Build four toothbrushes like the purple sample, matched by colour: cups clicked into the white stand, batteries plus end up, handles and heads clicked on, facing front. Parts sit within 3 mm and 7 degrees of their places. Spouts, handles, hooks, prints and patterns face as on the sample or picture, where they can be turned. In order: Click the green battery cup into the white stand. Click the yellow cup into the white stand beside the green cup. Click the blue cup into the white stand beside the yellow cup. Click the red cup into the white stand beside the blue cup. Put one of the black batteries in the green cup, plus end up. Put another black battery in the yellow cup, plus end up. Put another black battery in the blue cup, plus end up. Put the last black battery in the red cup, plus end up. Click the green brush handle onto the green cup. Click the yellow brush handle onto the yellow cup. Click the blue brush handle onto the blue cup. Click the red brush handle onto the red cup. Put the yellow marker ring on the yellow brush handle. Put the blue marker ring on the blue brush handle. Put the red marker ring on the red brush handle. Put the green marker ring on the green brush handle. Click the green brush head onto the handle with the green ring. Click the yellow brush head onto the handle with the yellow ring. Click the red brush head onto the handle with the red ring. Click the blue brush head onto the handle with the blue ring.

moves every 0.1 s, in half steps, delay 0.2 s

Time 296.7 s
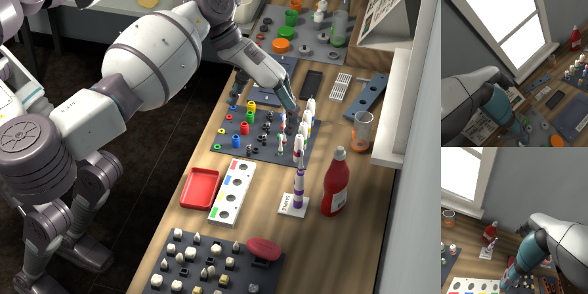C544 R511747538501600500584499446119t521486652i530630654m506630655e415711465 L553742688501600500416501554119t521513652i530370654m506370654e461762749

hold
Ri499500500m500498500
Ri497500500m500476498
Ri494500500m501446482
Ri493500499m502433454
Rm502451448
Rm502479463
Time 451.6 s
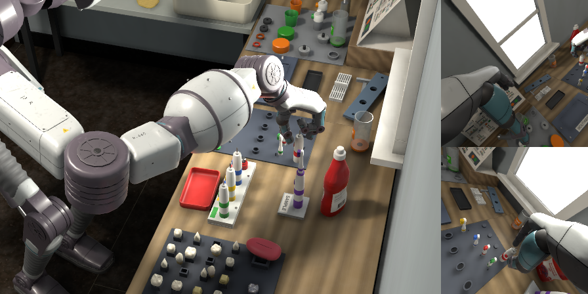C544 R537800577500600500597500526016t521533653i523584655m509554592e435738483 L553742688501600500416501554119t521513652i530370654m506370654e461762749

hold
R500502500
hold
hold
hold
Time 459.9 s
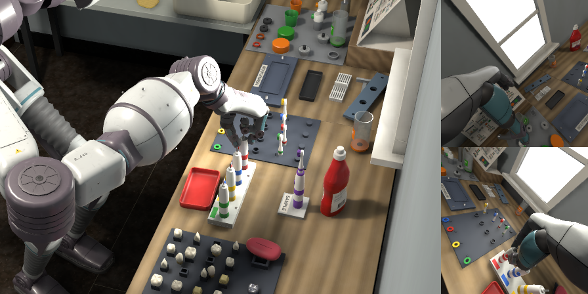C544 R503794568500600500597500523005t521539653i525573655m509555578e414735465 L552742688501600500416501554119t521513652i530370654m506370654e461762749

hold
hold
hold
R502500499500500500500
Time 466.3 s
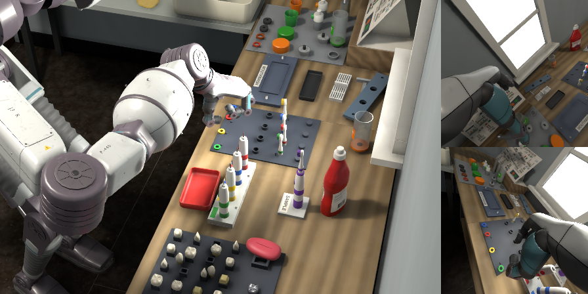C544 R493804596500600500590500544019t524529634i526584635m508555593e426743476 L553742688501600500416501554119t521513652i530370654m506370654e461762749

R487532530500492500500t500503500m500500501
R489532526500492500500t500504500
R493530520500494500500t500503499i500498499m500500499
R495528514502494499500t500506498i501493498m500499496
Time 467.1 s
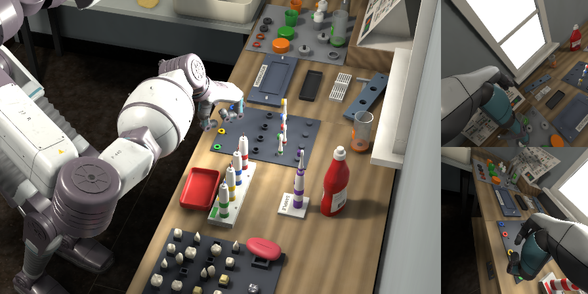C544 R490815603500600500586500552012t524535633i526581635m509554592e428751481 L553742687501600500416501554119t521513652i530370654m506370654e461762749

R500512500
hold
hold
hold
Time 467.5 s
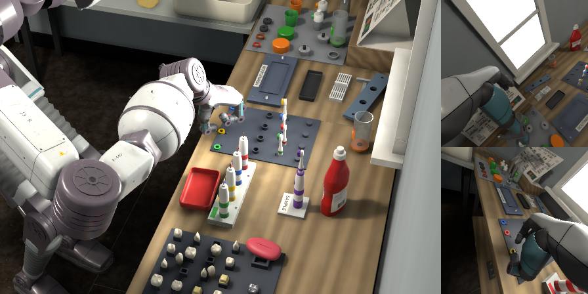C544 R490817603500600500585500552013t524534633i526582635m509554593e428752481 L553742688501600500416501554119t521513652i530370654m506370654e461762749

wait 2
R500502500
R498506501500498500500
R498508501
R500510500e500500500
R500510500e500502500
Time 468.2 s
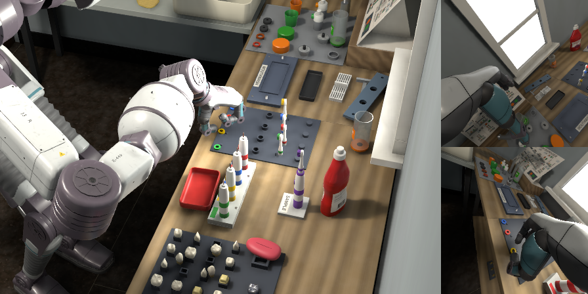C544 R490818604500600499585500553013t524534633i526582635m509554593e428753481 L553742688501600500416501554119t521513652i530370654m506370654e461762749

R500510500e498504501
R500510500e498506501
R502510499e498506501
R500508500e498506501
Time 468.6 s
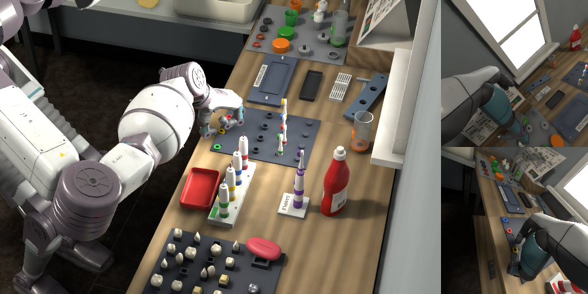C544 R490820604500600499585500553013t524534633i526582635m509554593e428753481 L553742688501600500416501554119t521513652i530370654m506370654e461762749

R500500500
Ri500501501
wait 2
Ri500501501
hold
Rt500501500i500500501
Rt500505500i500496501
R500500500499500498500i500495500
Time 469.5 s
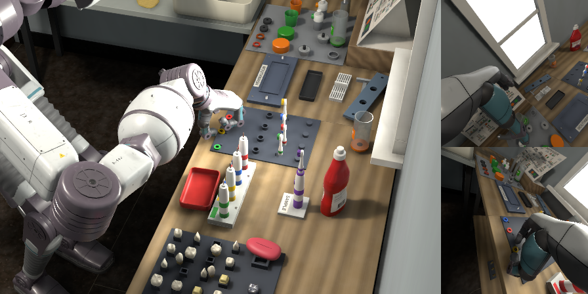C544 R490821604500600500585500553013t524535633i526582635m509554593e428754481 L553742688501600500416501554119t521513652i530370654m506370654e461762749

R500502500i500495500
R500502500500500500500i501495500
Rt500501500i501495500
Rt500501500i501495500
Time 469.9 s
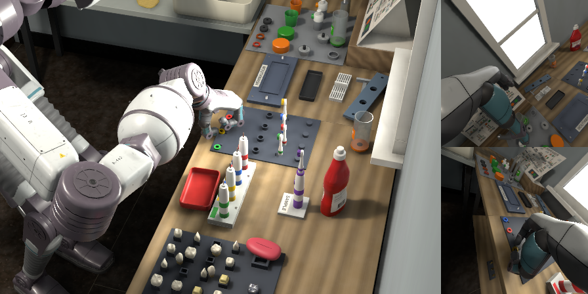C544 R490821604501600499585500553005t524539633i527575635m509554593e428754481 L553742688501600500416501554119t521513652i530370654m506370654e461762749

Rt500503500i500495500
Rt500504500i500495500
Rt500500499i500499500
Rt500502498i500498498m500500497
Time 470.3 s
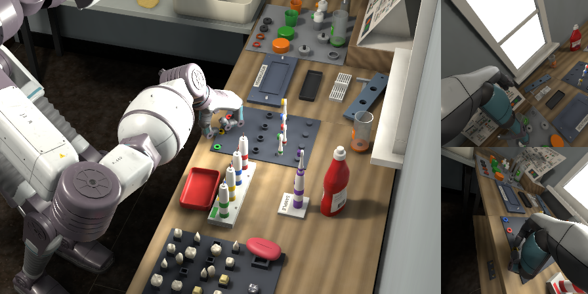C544 R490820604501600499585500553002t524540634i527572636m509554593e428754481 L553742688501600500416501554119t521513652i530370654m506370654e461762749

Rt500503498m500499496
R500502500t501504499i501496499
R500502500i501496499m500500496
Rm500500496
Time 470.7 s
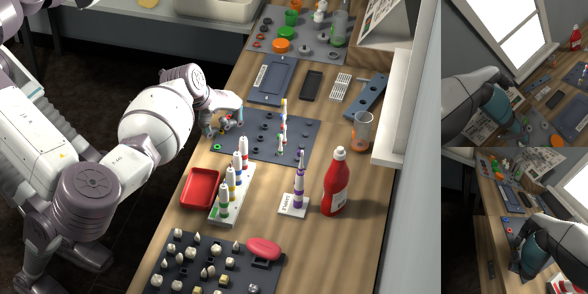C544 R490821603500600499585500553002t524540633i527572635m509554589e428754481 L553742688501600500416501554119t521513652i530370654m506370654e461762749

Rt500504499m500500496
Rm500500496
hold
Rm500500497
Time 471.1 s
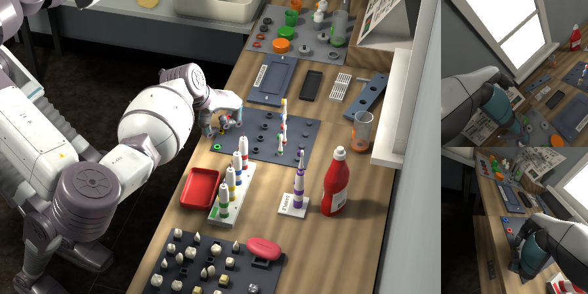C544 R490821603500600499585500553002t524540633i527571636m509554585e428754481 L553742688501600500416501554119t521513652i530370654m506370654e461762749

Rm500501497
hold
R500502500
R500490500
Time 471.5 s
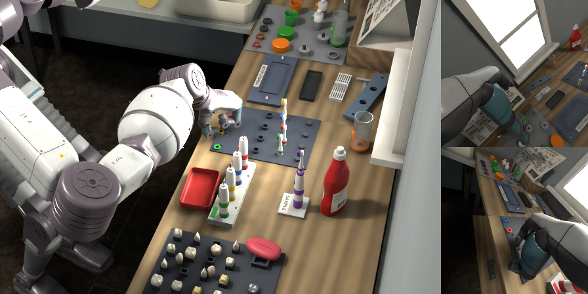C544 R490821603500600499585500553002t524540633i527571636m509555581e428754481 L553742688501600500416501554119t521513652i530370654m506370654e461762749

R499474496
R494454479500504500500
R489442456500506500500
R482440433500508500500e459450446
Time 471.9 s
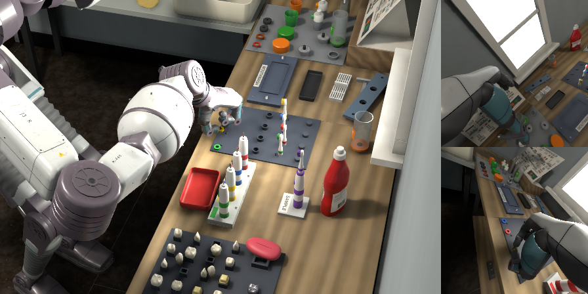C544 R489816602501600499585500552002t524540634i527571636m509555581e427751480 L553742688501600500416501554119t521513652i530370654m506370654e461762749

R480440417500510500500
R480446410500510500500
R484450405500510500500e426454438
R492452403498508501500
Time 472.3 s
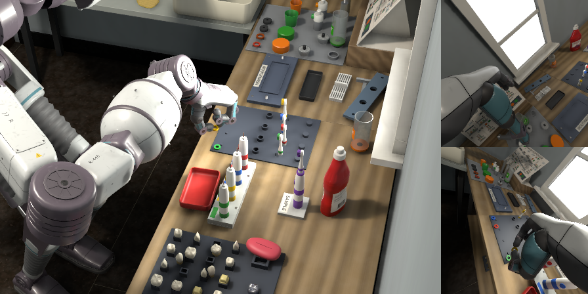C544 R485802584501600500589499546002t524540634i527571636m509555581e416742467 L553742688501600500416501554119t521513652i530370654m506370654e461762749

R504450405500508503500
R516450405500510503500
R526450408500510500500e446452468
R536454411500510500500
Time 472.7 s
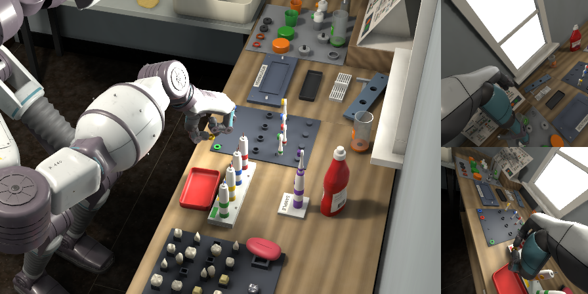C544 R485793566501600500591500540002t524540634i527571636m509555581e401733457 L553742688501600500416501554119t521513652i530370654m506370654e461762749

R540458413500510500500
R538474421498508501500
R534490435498506501500
R522508456e486498495
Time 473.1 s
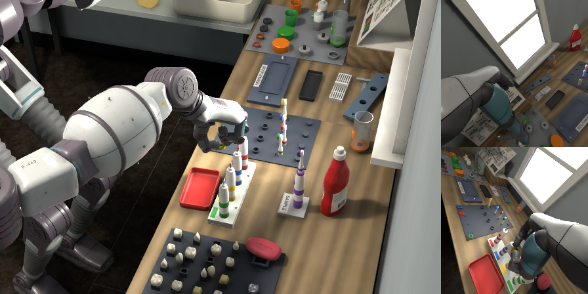C544 R494785547501600499594500534002t524540634i527571636m509555581e392726452 L553742688501600500416501554119t521513652i530370654m506370654e461762749

R512520479499504498500e493504498
R502520493
hold
hold
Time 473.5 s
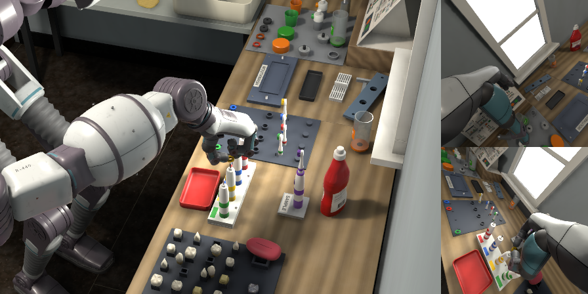C544 R496788542501600499595500532002t524540634i527571636m509555581e390727451 L553742688501600500416501554119t521513652i530370654m506370654e461762749

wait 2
R501500502
R501504502501500502500
R503506500
R500510500501500502500
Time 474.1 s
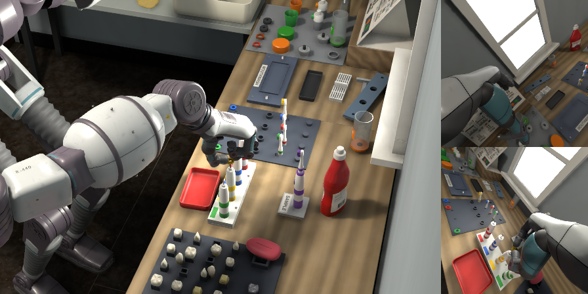C544 R496788543501600499595499532002t524540634i527571636m509555581e390727452 L553742688501600500416501554119t521513652i530370654m506370654e461762749

R500510500
R500512500
R500510500
R498512501
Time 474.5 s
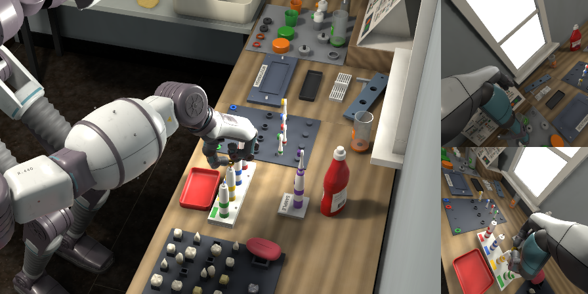C544 R496790542500600500595500532002t524540634i527571636m509555581e391728452 L553742688501600500416501554119t521513652i530370654m506370654e461762749

R500510500
R500510500
R500510500
R500512500
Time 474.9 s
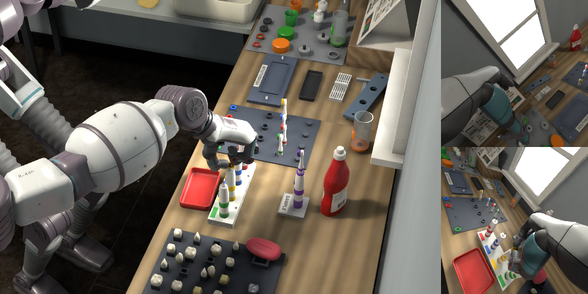C544 R496792542500600500595500532002t524540634i527571636m509555581e391729452 L553742688501600500416501554119t521513652i530370654m506370654e461762749

R500510500
hold
hold
hold
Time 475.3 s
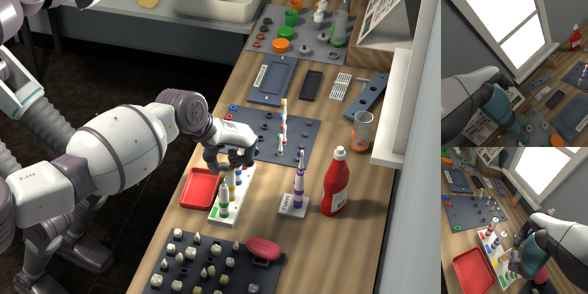C544 R496794542500600500595500532002t524540633i527571636m509555581e391731452 L553742688501600500416501554119t521513652i530370654m506370654e461762749

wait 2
Rt501502499i500498498
Rt500501500i500499500
Rt500499500i500501500
hold
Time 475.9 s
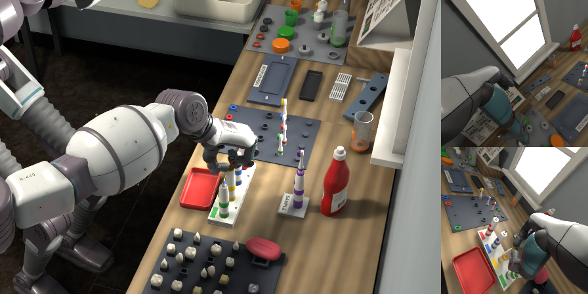C544 R496794542500600500595500532002t524540634i527571635m509555581e390731452 L553742688501600500416501554119t521513652i530370654m506370654e461762749

Rt500498500i500502500
Rt500497500i499505500m500499504
Rt500494500i499508500m500500507
Rt500494500i499509500m500499509
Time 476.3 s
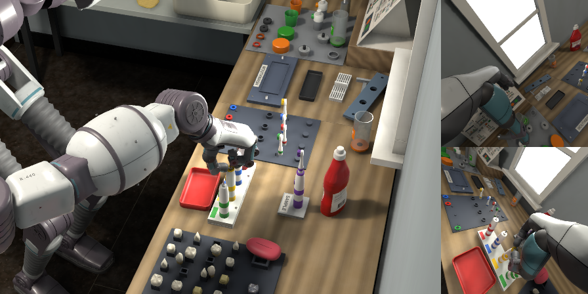C544 R496794542500600500595500532006t524538633i527575636m509554583e390731452 L553742688501600500416501554119t521513652i530370654m506370654e461762749

Rt500496500m500500507
Rt500499500m500500505
Rt500501500
R500496500
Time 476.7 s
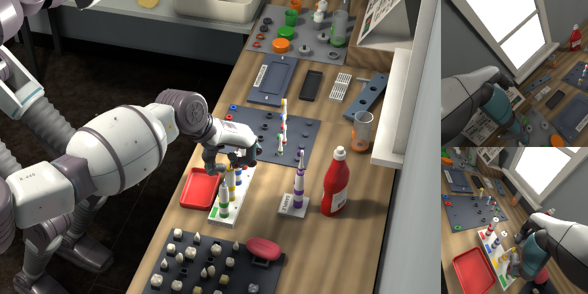C544 R496794543500600500595500532014t524533633i526582636m509554591e390731452 L553742688501600500416501554119t521513652i530370654m506370654e461762749

R500488500
R500474500
R500460507e510470503
R502446529500496500500
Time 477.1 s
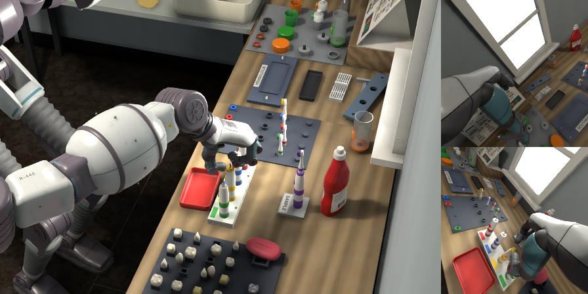C544 R496790543500600500595500532014t524534633i526582636m509554592e390729452 L553742687501600500416501554119t521513652i530370654m506370654e461762749

R502450556500494500500
R502474583498492501500
R501504602498492501500e575504536
R502522609500492500500e580514543
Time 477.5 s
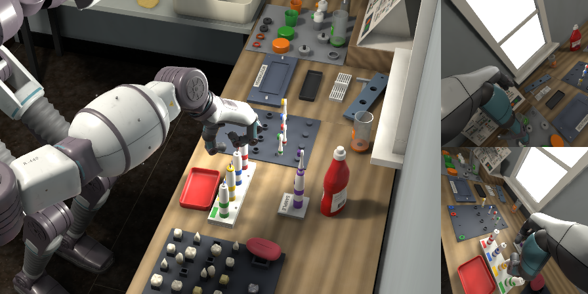C544 R496783556500600499593501536014t524534633i526582636m509554592e398724455 L553742688501600500416501554119t521513652i530370654m506370654e461762749

R500530607502494499500e578522547
R499534606500494500500e578526551
R502532606500492500500e578530557
R502532606500492500500e576530561
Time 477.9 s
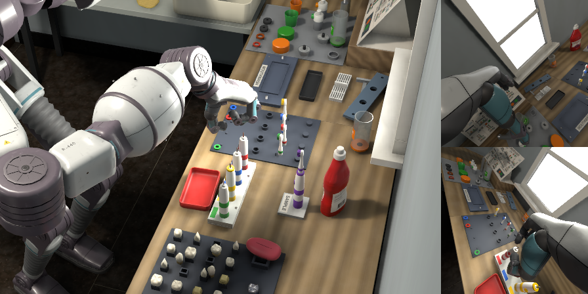C544 R496788575500600499592501540014t524534633i526582636m509554592e415728464 L553742687501600500416500554119t521513652i530370654m506370654e461762749

R502534606502492499500e571532564
R501534604502492499500e568530567
R501534604502492499500
R501536604500494500500
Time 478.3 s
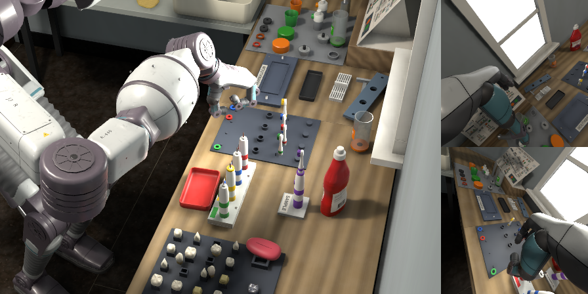C544 R497795597499600499589501545014t524534633i526582636m509554592e430734478 L553742688501600500416500554119t521513652i530370654m506370654e461762749

R501540602500494500500
R502550596500492497500e549540576
R500558583500492497500e536540565
R499560558502494499500e522542549
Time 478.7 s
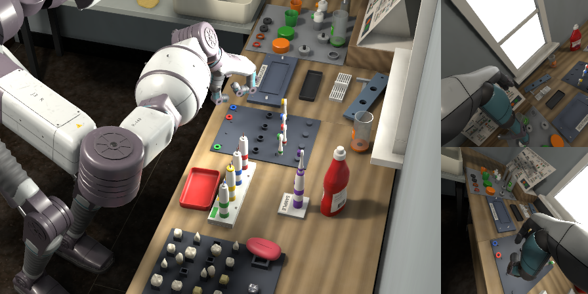C544 R497804618499600499587501549014t524534633i526583636m509554592e442742494 L553742688501600500416500554119t521513652i530370654m506370654e461762749

R499558536502496499500e508542531
R501548514e500532513
R499530506
R500514500
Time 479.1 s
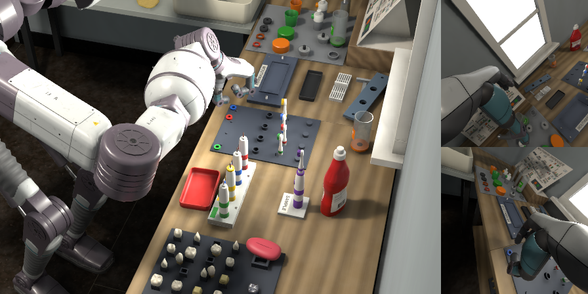C544 R497815627500600499585501552014t524534633i526583636m509554592e446750502 L553742688501600500416501554119t521513652i530370654m506370654e461762749

hold
hold
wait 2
R500502500
R500506497500498500500
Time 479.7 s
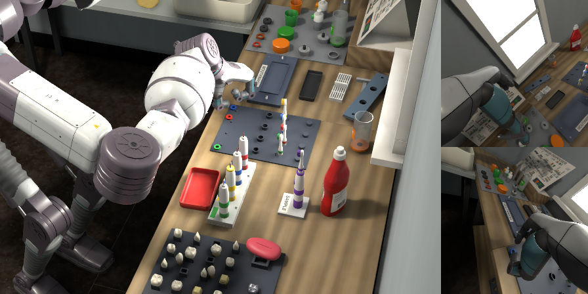C544 R497817627500600500585500552014t524534633i526583636m509554592e445751502 L553742688501600500416501554119t521513652i530370654m506370654e461762749

R500510497
R502510499
R500510500
R500510500
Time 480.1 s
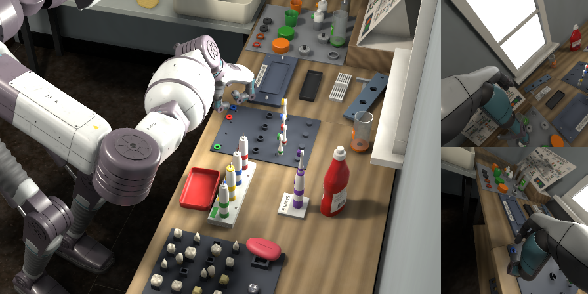C544 R498819627500600500585500553014t524534633i526583636m509554592e445752501 L553742687501600500416501554119t521513652i530370654m506370654e461762749

R500512500
R500512500
R498510501
R500500500
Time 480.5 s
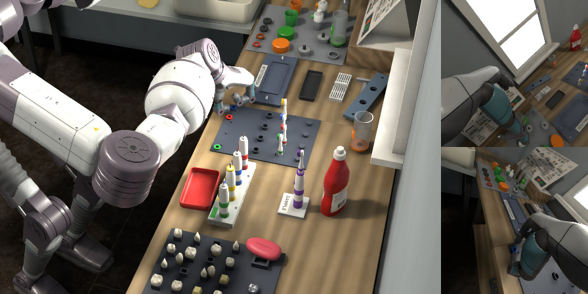C544 R498821627501600500585500553013t524534633i526582635m509554592e444753501 L553742687501600500416501554119t521513652i530370654m506370654e461762749

Ri499500500
hold
R498500501
hold
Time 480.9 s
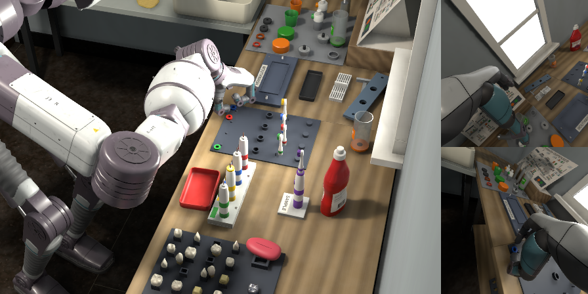C544 R498821627500600500585500553013t524534633i526582635m509554592e444754501 L553742688501600500416501554119t521513652i530370654m506370654e461762749

hold
Rt500502500i500498500
Rt501505500i501495500
Rt500504500
Rt500503500i500495500
Ri500495500
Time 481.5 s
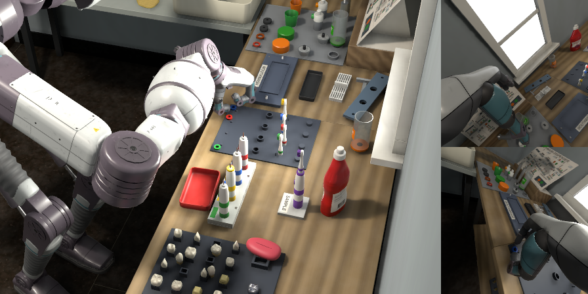C544 R498820627500600500585500553009t524537633i526579635m509554592e444753502 L553742688501600500416501554119t521513652i530370654m506370654e461762749

Rt500501500i500495500
Rt500502500i501495500
Rt500504500i501495500
Rt500504500i501495500
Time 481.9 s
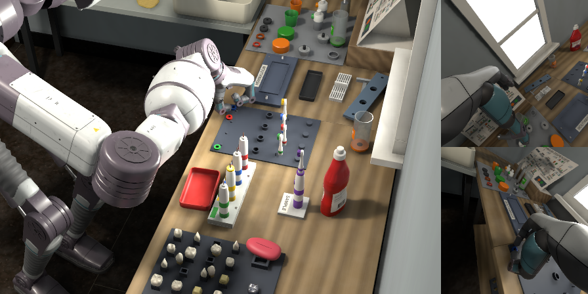C544 R498820627500600500585500553003t524540634i527573635m509554592e444753502 L553742688501600500416501554119t521513652i530370654m506370654e461762749

Rt500501499i500499499
Rt500503498i500497498m500500498
R500504500m500499496
Rt501505498i501496498
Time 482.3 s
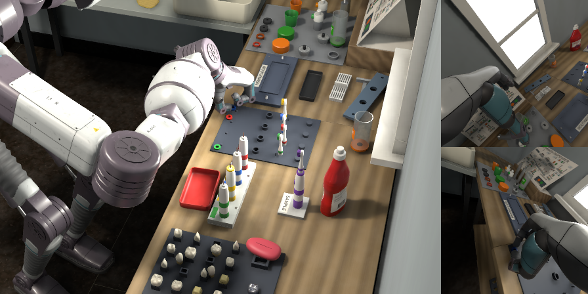C544 R498820627500600500585500553002t524540634i527571636m509554592e444753502 L553742688501600500416501554119t521513652i530370654m506370654e461762749

R500502500m500500496
Rm500500496
hold
Rm500500496
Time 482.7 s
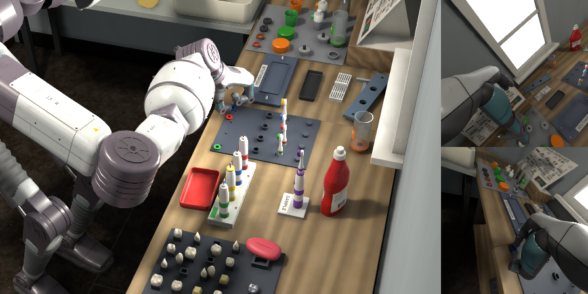C544 R498820627500600500585500553002t524540634i527571635m509554587e444753502 L553742688501600500416501554119t521513652i530370654m506370654e461762749

hold
hold
R500486500m500501498
R499470496500502500500
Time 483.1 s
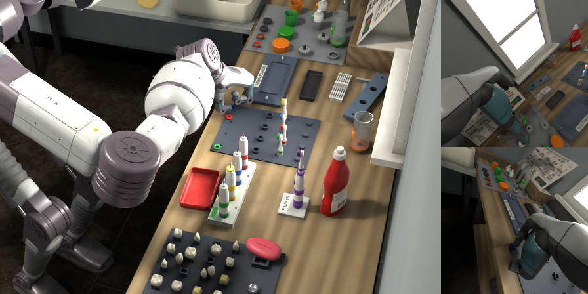C544 R498820627500600500585500553002t524540634i527571635m509554583e444753502 L553742688501600500416501554119t521513652i530370654m506370654e461762749

R501446484500504500500t501504499
R502432466500506500500t501503499i500497499m500500501e494454469
R504428442500508500500m500500502e483444450
R504436422500508500500m500500503
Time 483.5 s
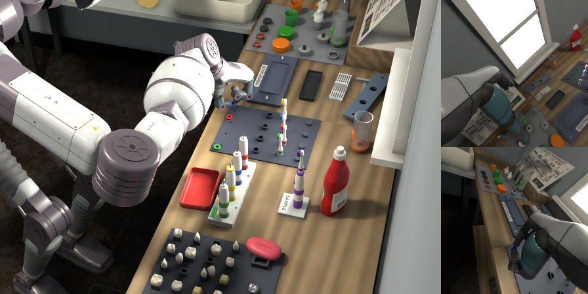C544 R498811624500600500586500551002t524540634i527571635m509555582e444748498 L553742688501600500416501554119t521513652i530370654m506370654e461762749

R504448409498508501500
R502456403498508501500t500504498
R504462402500508500500e444464429
R504462402500508500500m500500499e441462432
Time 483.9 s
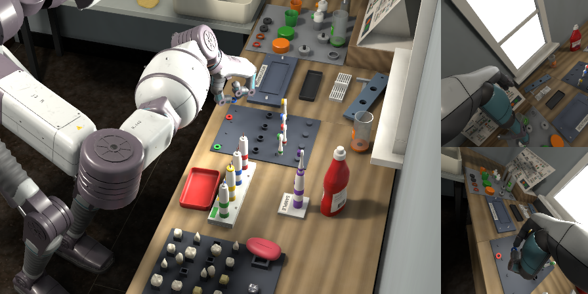C544 R498800609501600499589500546002t524540634i527571636m509555584e436739485 L553742687501600500416501554119t521513652i530370654m506370654e461762749

R506462401500508500500m500500498e439462436
R503462400498508501500t501503499m500500499e437466440
R503464400498508501500m500500501e435470444
R504464399498508501500e435466446
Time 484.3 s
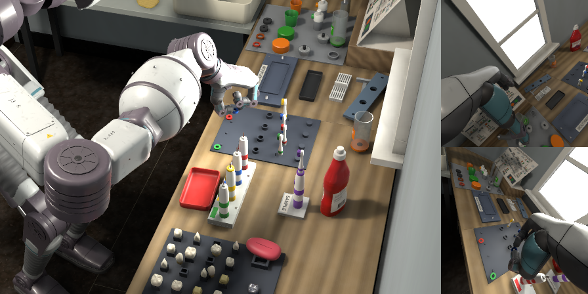C544 R499792588501600500591499541002t524540634i527571636m509555583e423732471 L553742688501600500416501554119t521513652i530370654m506370654e461762749

R506468401500508500500e433470450
R504472405500508500500e435478456
R505486416500508500500e445486466
R501502432
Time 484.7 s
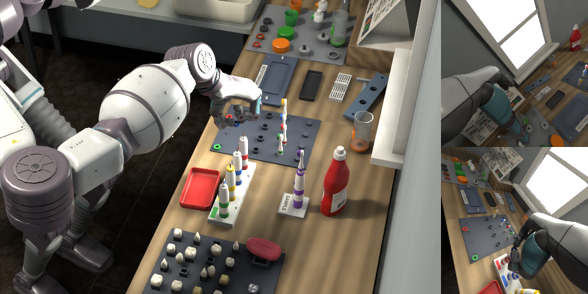C544 R500785567501600499593499536002t524540634i527571636m509555584e409727460 L553742688501600500416501554119t521513652i530370654m506370654e461762749

R502516459498504501500
R500524483
R500518497
hold
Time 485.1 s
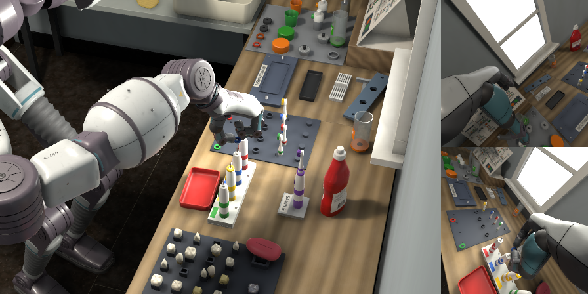C544 R500786555501600499595500533002t524540634i527571636m509555584e402727457 L553742687501600500416501554119t521513652i530370654m506370654e461762749

hold
R500500500
hold
hold
hold
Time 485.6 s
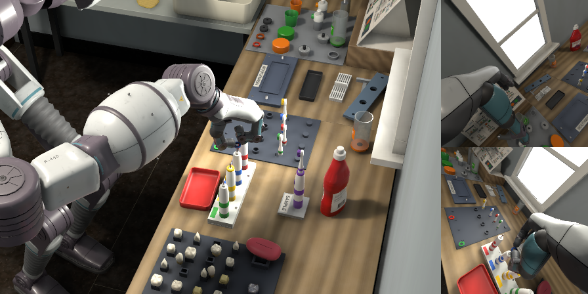C544 R500787555501600499595500532002t524540634i527571636m509555584e402728457 L553742688501600500416501554119t521513652i530370654m506370654e461762749

R498502501498500497500
R498506501
R498510501
R502512499
R500512500
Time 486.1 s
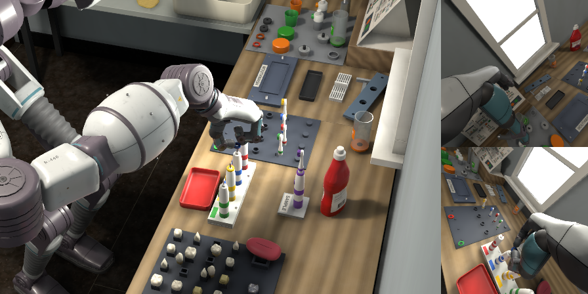C544 R500789555502600498595499532002t524540634i527571636m509555584e402729457 L553742688501600500416501554119t521513652i530370654m506370654e461762749

R500512500
R500510500
R500510500
R500510500
